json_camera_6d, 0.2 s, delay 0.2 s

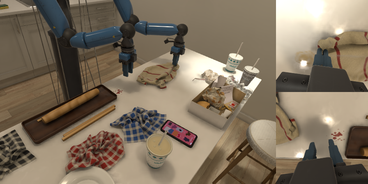R -55 -107 976, -2 80 59, -51 50 -70, 34. L 254 -199 1225, -6 80 60, -68 41 -61, 3. Base. Camera 1560, 9 -77 -63
{"right": {"position": [-0.055, -0.107, 0.976], "rotation": [0.862, 0.316, -0.396, -0.506, 0.504, -0.700], "gripper": 0.034}, "left": {"position": [0.254, -0.199, 1.225], "rotation": [0.731, 0.443, -0.519, -0.680, 0.407, -0.611], "gripper": 0.003}, "base": [0.000, 0.000, 0.000]}

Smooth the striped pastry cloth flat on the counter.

{"right": {"position": [-0.046, -0.110, 0.981], "rotation": [0.856, 0.328, -0.400, -0.517, 0.502, -0.693], "gripper": 0.034}, "left": {"position": [0.260, -0.200, 1.234], "rotation": [0.731, 0.450, -0.514, -0.680, 0.407, -0.610], "gripper": 0.000}, "base": [0.000, 0.000, 0.000]}
